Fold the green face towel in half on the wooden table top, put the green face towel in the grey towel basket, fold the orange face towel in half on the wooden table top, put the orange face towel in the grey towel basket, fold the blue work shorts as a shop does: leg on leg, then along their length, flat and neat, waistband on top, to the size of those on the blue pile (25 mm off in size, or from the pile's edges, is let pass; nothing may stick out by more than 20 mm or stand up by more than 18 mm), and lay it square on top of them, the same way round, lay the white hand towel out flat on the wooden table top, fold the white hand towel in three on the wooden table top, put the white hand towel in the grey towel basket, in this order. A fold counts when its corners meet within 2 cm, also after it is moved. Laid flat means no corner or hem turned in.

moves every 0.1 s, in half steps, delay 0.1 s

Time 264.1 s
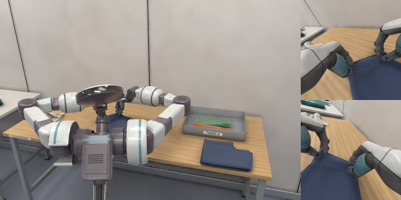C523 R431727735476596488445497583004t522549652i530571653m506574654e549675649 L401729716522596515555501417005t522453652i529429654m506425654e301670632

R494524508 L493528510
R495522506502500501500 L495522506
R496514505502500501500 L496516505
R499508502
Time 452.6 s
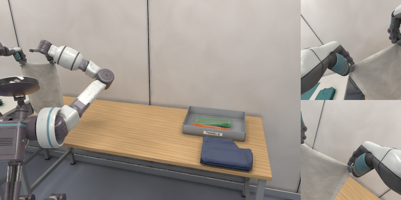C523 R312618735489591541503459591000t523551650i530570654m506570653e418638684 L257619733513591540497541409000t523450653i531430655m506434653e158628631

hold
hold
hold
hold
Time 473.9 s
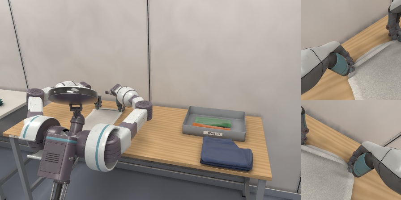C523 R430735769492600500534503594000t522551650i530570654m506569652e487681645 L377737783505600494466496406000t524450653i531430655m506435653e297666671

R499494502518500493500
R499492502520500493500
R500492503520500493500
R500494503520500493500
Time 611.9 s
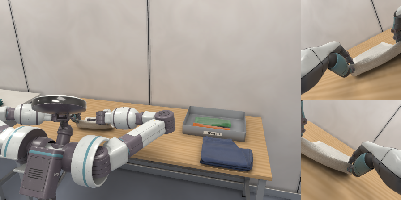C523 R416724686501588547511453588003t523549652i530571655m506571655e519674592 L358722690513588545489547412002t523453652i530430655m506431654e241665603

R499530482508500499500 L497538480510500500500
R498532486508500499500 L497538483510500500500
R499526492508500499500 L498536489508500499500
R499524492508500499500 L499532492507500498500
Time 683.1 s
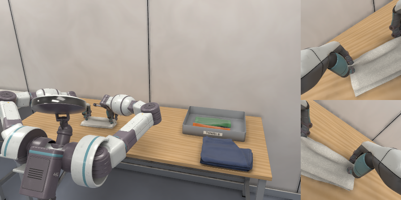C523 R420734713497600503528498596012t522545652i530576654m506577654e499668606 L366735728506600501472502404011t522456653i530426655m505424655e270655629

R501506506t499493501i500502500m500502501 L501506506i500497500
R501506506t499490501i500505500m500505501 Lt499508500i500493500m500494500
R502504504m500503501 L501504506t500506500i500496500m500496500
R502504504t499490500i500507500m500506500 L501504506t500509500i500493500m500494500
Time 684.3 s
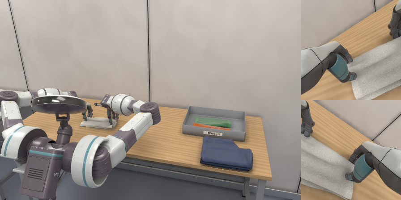C523 R421734716497600503528498596046t521523653i530589654m506589655e498668607 L366736731506600500472502404048t521477653i530411654m506407654e272655631

R501502506i500503500m500503500 L501502506t500507500i500496500m500498500
R501502506t501494500i500504500m500504500 L501502506t500506500i500496500m500497500
R501502506t501496500m500503500 L501502506t500505500i500496500m500497500
R501502506t501495500i500504500m500504500 L501502506t500505500i500497500m500497500
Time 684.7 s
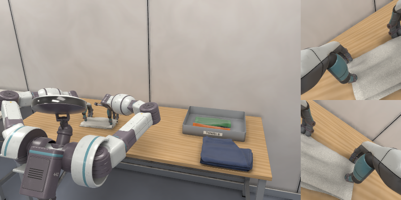C523 R421734717497600503528498596054t521518653i530593654m506593655e497668607 L367736732505600500472502404056t521483653i530406654m506406654e273655631

R501502506 L501502506i500497500m500496500
R501502506t501495501i500505500m500504500 L501502506t500504500i500497500m500496500
R501502506t501497501i500503500 L501502506i500497500
R501502506t501496500i500504500m500505500 L501502506t500504500i500496500m500497500
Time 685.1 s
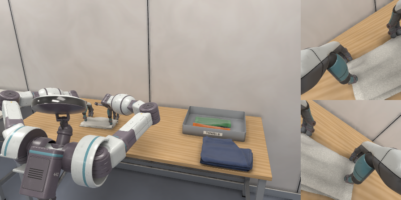C523 R421734718497600503528498596064t521514653i530598654m506598655e497668608 L367736733506600500472502404065t521487653i530402654m506401654e274655632

R501502506t501498500m500503500 L501502506m500497500e500510503
R501502506t501496500i500504500m500504500 L502502507t500504500i500496500m500496500e502510504
R501502506 Le502502501
R502498504 L502498504
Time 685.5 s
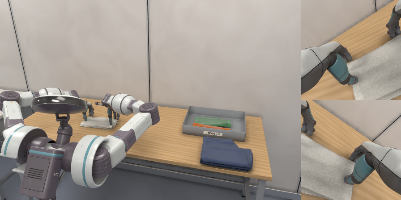C523 R422734719497600503528498596072t521510653i530602654m505602655e496668608 L367736734505600500472501404072t521491653i530398654m506398654e274656632

R502494501t501500500i500501500 L502494501t500499500
R502482504 L502484504
R501478506t500502500 L502480504t500498500
R501474506t500503500 L501474506t500497500
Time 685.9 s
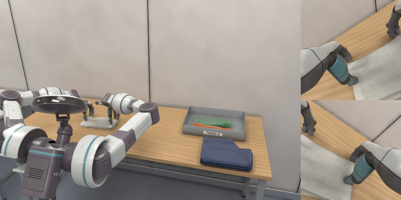C523 R422733720497600503527498596075t522508653i530604654m505604655e496668608 L367734735505600500472502404075t521492653i530396654m506396654e275655632

R501474506t499503500 L501474506
R501474506e494480501 L502474507
R501476506 L502476507
R501484506
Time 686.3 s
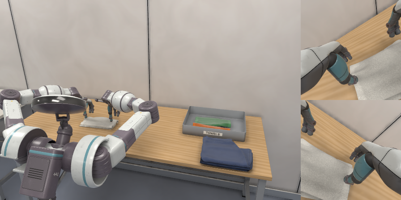C523 R422727721497600503528498596072t521511653i530604654m505604655e496665608 L368729736506600500472502404073t522489653i530396654m506396654e275653632

L500496500t500499500
hold
hold
R500506503497500500500t500502500i500499500m500499500 L500506503t500499500i500501500
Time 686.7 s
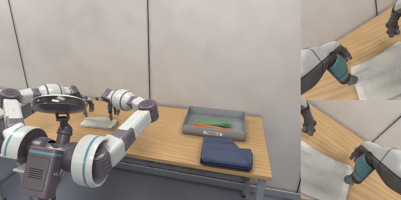C523 R422725721497600503528498596072t521511653i530604654m505604655e495664608 L368727736506600500472502404072t522489653i530396654m506396654e276652632

R501510508496500502500t500504500i500497500 L501512506497500500500t500495500i500503500m500501500
R502514511496500502500t500501500i500498500 L502516507494500501500t500498500i500502500
R502514511496498502500t500503500i500497500m500497500 L502516507494500501500t500495500i500504500m500505500
R501514508494500501500t500504500i500497500m500498500 L504512505496500502500t500495500i500503500m500502500
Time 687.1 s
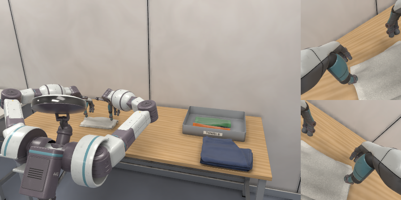C523 R422727723496600501528500596068t521514653i530602654m505603655e494665609 L368729737505600498472500404068t522486653i530398654m506397654e277653633

R500512507t501511499i500493500m500496499 L502512504496500502500t500499500i500501500
R500514507497500500500t500501500i500499500m500498500 L502512501t500499500i500501500m500501500e507512508
R500514503m500499500 L499514502497500500500m500502500
R502514501497500500500 L499514502497500500500
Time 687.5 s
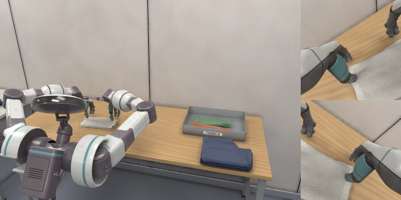C523 R423730724496600498527503596057t522521653i530597654m506599654e492667610 L369732738504600495472497404063t522483653i530401654m506399654e279654635

R502514501497500500500 L502514501497500500500
R502514501497500500500 L502514501497500500500
R500514500497500500500 L500514500496500502500
R500514500497500500500 L499514502
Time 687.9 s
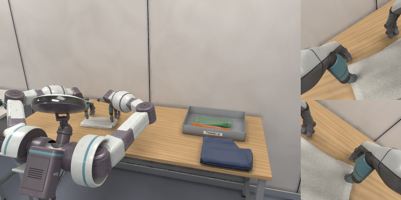C523 R423733724495600496527505596062t521517653i530599654m506599654e491669611 L369734738504600493472495404062t521483653i530401654m506401654e280655636

R500514500497500500500 L499512502t500500501
L500508500
L500504500
hold
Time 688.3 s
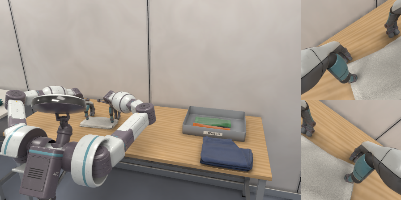C523 R423735724495600494527507596062t521517653i530599654m506599654e491670611 L369736738503600492472493404062t522483654i530401654m506401654e281656636

hold
R500504500499500502500t499500500 L500504500497500500500t500498499i500501500m500501500
R498502499t500504500i500497500m500499500 L500502497496500502500t500497499i500502500
R498502499497500500500t500501500i500499500 L500502497496500502500t500499499i500501500
R500502497497500500500t500502500i500498500 L501502498497500500500t500496500i500504500m500504500
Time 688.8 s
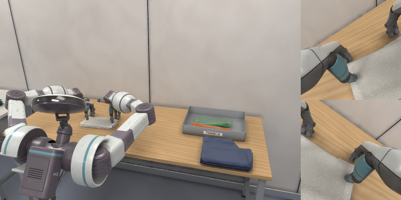C523 R423735724494600493527508596061t521517653i530599654m506599654e491670611 L368737738503599490473491404060t522482653i530402654m506402654e281656636

R500502497497500500500t501507500i500496500m500497500 L500502497497500500500i500502500m500501500
R498502496497500500500t500502500i500497500 L500502497497500500500t500492500i500505500m500502500
R498502496497500500500t500504500i500495500m500495500 L500500497t500499500i500502500m500502500
R498502496497500500500t500504500i500495500m500495500 L498502496497500500500t500497500i500505500m500505500
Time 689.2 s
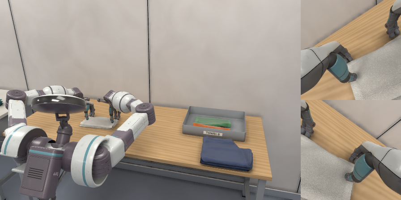C523 R422735723494599491527511596054t522522653i530595654m506597654e490670611 L368737737502599488473489404054t522479653i530405654m506404654e282656637

R499502494497500500500m500495500 L498502496t500497500i500504500m500505500
R498500493497500500500t500503500i500495500m500495500 L498502496i500505500m500505500
Rt500503500i500496500m500495500 L498500496499500502500t499497500m500505500
R498502496499500502500t500503500i500496500m500495500 L499500494497500500500t499497500i500504500m500505500
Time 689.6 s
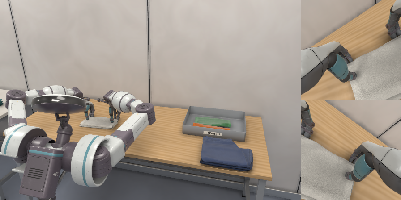C523 R422735722493599488527513595044t522526653i530590654m506591654e490670611 L368737736502599487473488405045t522475653i530410654m506409654e282656636

R498502496496500502500t500503500i500496500m500495500 L501502496497500500500t499497500m500504500
R499502494t500504500i500496500m500495500 L500502497t500497500i500504500m500504500
R498500493506500499500t500503500e511490495 L498500496504500501500t500497500
R498498493514500495500t500503500i500497500m500497500 L498498493510500497500t500496500i500503500m500503500
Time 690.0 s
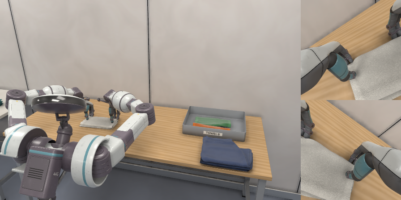C523 R422735721492599486527515595035t522530653i530584654m506585654e490671611 L368737735501599485473486405037t521472653i530414654m506414654e282655636

R499496494516500495500t500500501i501500500m500499500 L498496493514500495500t500496500
R499494494518500496500t500505499i500496499m500498499 L498494496514500495500i500503500
R499498494518500496500t501512497i500492498m500495498 L498498496515500496500t501491498i500507499m500504499
R498498493519500494500t501516495i499489497m500494498 L499498494515500496500t501485496i500511497m500506498
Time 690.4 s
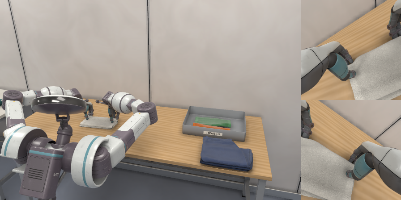C523 R421734720495600497527504596030t521532653i530582654m506582654e494669609 L367736734503600493473494404031t521468653i530417655m506417654e277655634

R499498494519500494500t501513497 L498498493516500495500t501484496i500510497m500506498
R498496493519500494500e514492491 L498498493514500495500i500507498m500505499
R498498496512500497500m500496499 L498498496510500497500
Rt501509498i500493499 Lt500497500i500503500
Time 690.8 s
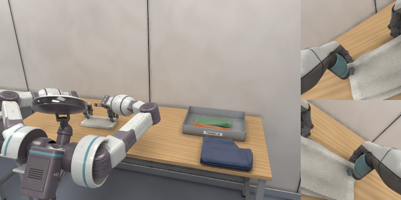C523 R421733719499600509527492596017t522541651i529577653m506579653e498668607 L367735733506600503473505404011t522456650i530426652m506423653e272656631

Rm500495499 Lt500500501i500502500
Lt500502501i500501501m500500501
Rt500507498i500494498 Lt499503501
Rt500504499i500496499m501496499 Lt499503501i500500501
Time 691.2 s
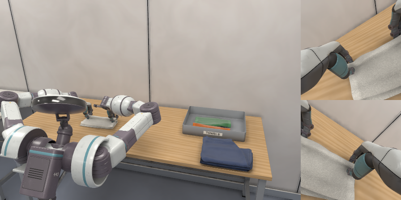C523 R421733719500599513527488595016t522541652i530576654m505579654e498667607 L367735733507600506473508404011t522456651i530426653m506424653e272656631

Rt500502500i500497500m501497500
Rt500502500i500498500 Lt500502501m500501500
Rt500502500
Rt500502500i500498499
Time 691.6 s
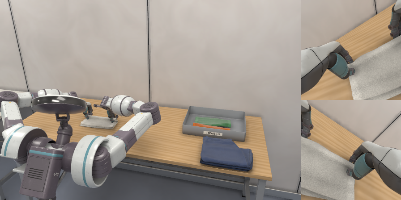C523 R421733719500599513527488595018t522539652i530577655m506578655e498667607 L367735733507600506473508404014t522459652i530425655m506424654e272656631

Rt500501500
Ri500499500
R500502503497500500500t500499500i500501500m500500499 Lt499502501i500499500m500499501
R502502504t500497500i500504500m500503500 Li500501500
R502502507496500502500t500495501i500506500m500505500 Lt500498499i500503499m500501500
R502502507t500497501i500504500 Lt500492498i500507498m500503499
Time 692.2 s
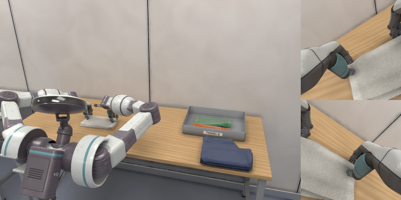C523 R421733720500599511527489596023t522536653i530580654m506580654e498667607 L367735733507600506473507404016t522461653i530425655m506424655e272656631

R501502506497500500500t500494501i500505500m500505500 Lt501486496i500509497m500505498
R500502503497500500500i500502500m500503500 L498500499t501485496i500509497m500505498
R501502506496500502500t500493500i500504500m500504500
R501502506496500502500i500501500m500501500 Li499508497
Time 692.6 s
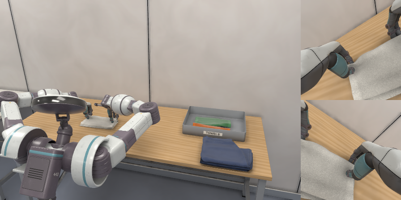C523 R422733721499600509527492596032t522532653i530585654m506585655e497668608 L367735733507600506473507404007t522455652i530428654m506427653e272656631

R501502506496500499500t499492500i500503500m500503500 Li499509497
R501502506497500500500 L501500498
R501500506497500500500t500492500i500505500m500505500 Lt501488496m500503499
R504502505t500495500i500503500m500502500 L500500500
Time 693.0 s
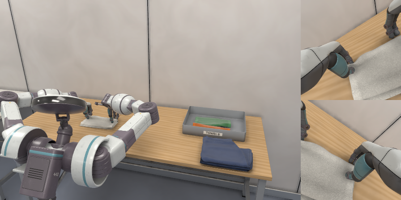C523 R422733722498600506527495596042t521526653i530588655m506588655e496668608 L367735733507600506473507404006t522455652i529428654m506428653e271656630

R502502507497500500500t500492500i500505500m500505500
R502502507t500495500i500502500m500503500 L500498500
R502502507497500500500t500492500i500505500m500506500 L500498500
R502502507t500496500i500503500m500503500
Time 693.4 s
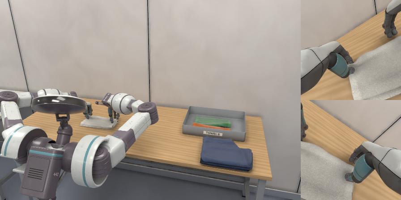C523 R422733723498600504527497596052t521520653i530592655m506593655e495668609 L367735733507600506473507404006t522455652i529428654m505428653e271655630

R501502506499500502500t500493500i500506500m500505500
R501500506499500502500i500504500
R502496504497500500500 L500498500
R500492503497500500500t500498500
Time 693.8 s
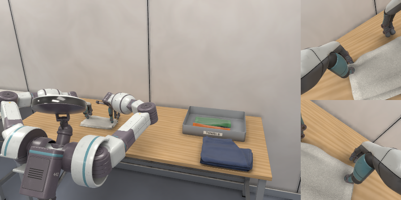C523 R423734724497600502527499596064t521514653i530598655m506598655e494669609 L367735733507600506473507404006t522455652i529428654m505428653e271655630

R500492500497500500500
R498492499t500502500
Rt500504500
R499498502
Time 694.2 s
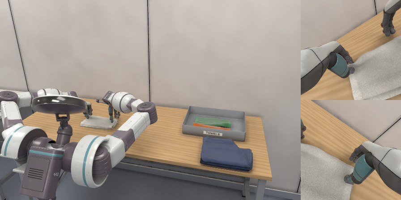C523 R423732724497600501527500596065t521514653i530598655m506598655e493668610 L367734733507600506473507404006t522455652i529428654m505428653e271655630

Rt500503500
hold
hold
L500496500
L498490499t501489497
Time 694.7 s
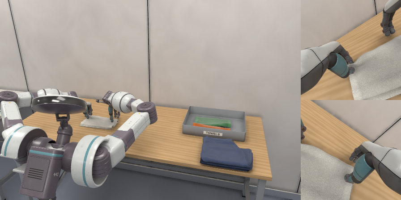C523 R422732724497600501527500596061t521517653i530598655m506598655e493668610 L367734733507600506473507404006t522455652i529428654m505428653e271655630

L500484497t501490497i500509498
L500482497
L500482497
L498484496t501489497m501503499
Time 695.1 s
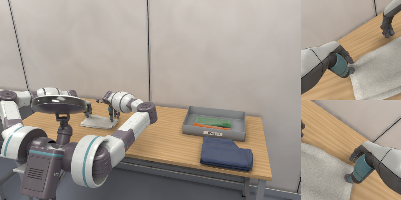C523 R422732724497600501527500596061t521517653i530598655m506598655e493668610 L367731732507600506473508404006t522455652i530429654m506428653e271654630

L498484496
L500482497
L500482497i500509497m500503499
L500482497
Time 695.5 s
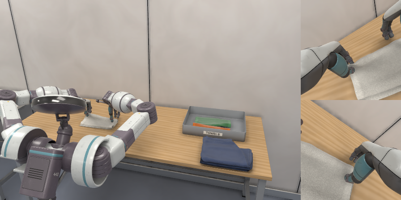C523 R422732724497600501527500596061t521517653i530598655m506598655e493668610 L367728732507600506473508404006t522455652i530429654m506428653e270653629

L498488499
L498494499
hold
L500500500
hold
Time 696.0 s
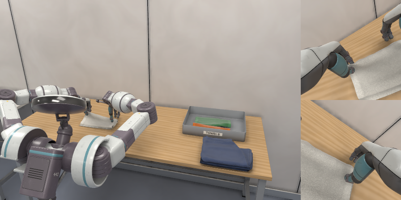C523 R422732724497600501527500596061t521517653i530598655m506598655e493668610 L367725731507600506473507404006t522455652i530429654m506429653e270651628

R501496498 L502506504
R500490497e501488498 L503514512497500500500
R500486497t500501500 L504520518494500501500
R498486499m500499500 L506522519494500501500
R498486493t500502500i500499500 L504520518496500502500
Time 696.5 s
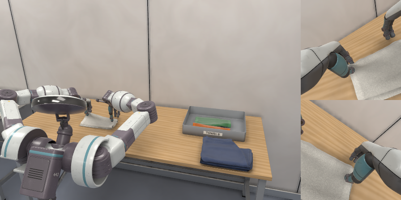C523 R422730724497600501527500596061t522517653i530598655m506598655e493666610 L367728733507600504473505404006t522455652i530429654m506429653e272652630

R497484483t500505500i500496500m500498500 L504518518496500502500
R497484478t500501500i500499500m500499500 L504514518496500502500m500503499
R498484476t500504500i500497500m500498500 L505514516494500501500
R496490472t500499500i500501500m500499500 L502510514
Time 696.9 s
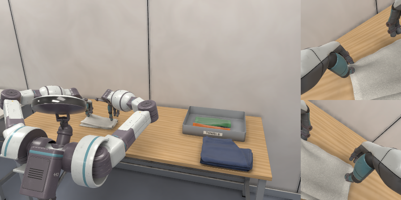C523 R422727721497600501527500596056t522520653i530596655m506597655e495665609 L368732737505600500473502404006t522455653i530429654m506429653e276653633

R493496465500500500500i500499500e515486489 L501506508t501488496m500503499
R489498460t500499500 Lt500489497i499508497e498502499
R488496459 Lt500495499i499503499m500501500
R491500459t500501500 L498500499t499502500i500497500m500496501
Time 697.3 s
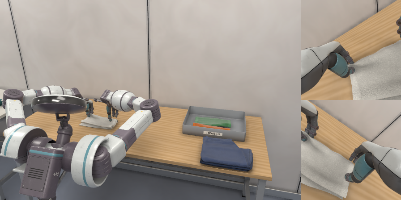C523 R420725714497600501527500596056t522520653i530596655m506596655e498662606 L369733739505600499473500404006t522455653i530429654m506429654e278654634

R489498460t499500500m500499500 Lt499501501i500498500m500498501
R491500459t500501500 Lt499505501i500495500m500495501
R491498459t500500501e511490491 Li500497500m500498500
R492498464t500502500i500499500e513488489 L498492499t500505500i500495500m500497500
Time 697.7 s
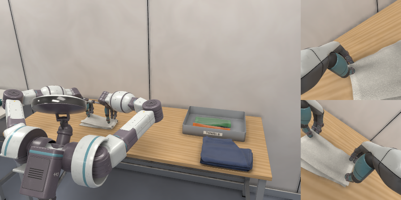C523 R418726705497600501527500596055t521520653i530595655m506595655e502662604 L368733739505600499473500404012t521458654i530426655m506426655e278654634

R491498471t500505500i500496500m500498500 L500482500t500502500i500498500
R493502475t500501500i500499500m500499500 L500474500t500501499m500498500
R494502478 L500472500t500504500i500497500m500495500
R496500485 L500478500t500506500i500495500m500493500
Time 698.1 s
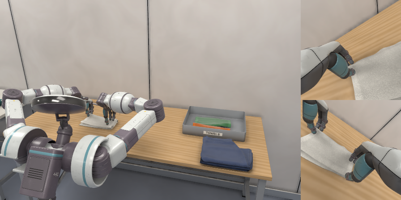C523 R417725699497600501527500596050t521523653i530593655m506594655e504661602 L368730739505600499473500404019t521462654i530422655m506423655e278653634

hold
R498500499 L500498500
R500502500
Lt501499500i500501500m500502500
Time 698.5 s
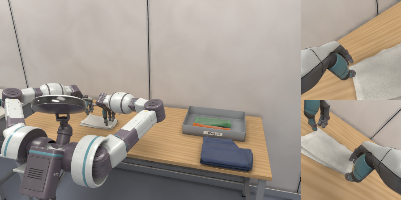C523 R416725697497600501527500596052t521522654i530594655m506594655e505661602 L368727739505600499473500404030t521468654i530417655m506416655e278652633

R499500494 L497498490t501502500i500498500m500498500
R496500485t500501500m500499500 L493494475t500499500i500501500m500501500
R493500472i500499500 L487490456t500503500i500497500m500497500
R491502461e510492493 L480488439t500501500m500499500e452496470
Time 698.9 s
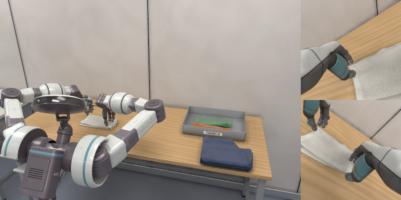C523 R416726696496600501527500596052t521522654i530594655m506594655e505661602 L368727736505600499473500404032t521468654i530416655m506416655e276651632

R489504457 L477492426t500503500i500497500m500497500e446504465
R488504462 L475498422t500501500m500499500
R489504467 L477502423t500502500i500498500m500498500
R492506470 L475508425t500501500i500499500
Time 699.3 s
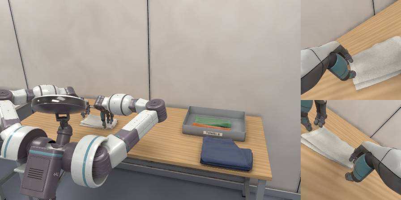C523 R414726687496600501527500596050t521523654i530593655m506593655e507660600 L364725722505600500473501404036t521470654i530414655m506414655e265651625

R493508472 L477510426t500503500i500498500m500498500
R493510475 L478512429t500506500i500495500m500495500
R493514480 L482520437t500506500i500494500m500494500e459520468
R495520484 L483530448i500496500
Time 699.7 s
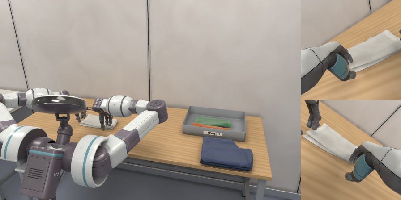C523 R412728682496600501527500596050t521523654i530593655m506593655e508661599 L359727707505600500473501404041t521473654i530411655m506411655e255652616

R497522488 L488534462
R498520493e499502502 L492528474
R500510497 L496518485
hold
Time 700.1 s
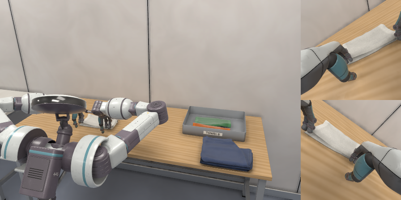C523 R411732679496600501527500596050t521523654i530593655m506593655e509662599 L356733698505600499473501404049t521477654i530407655m506407655e250656612

hold
hold
R500502500 L502502501
R499510502 L500510503
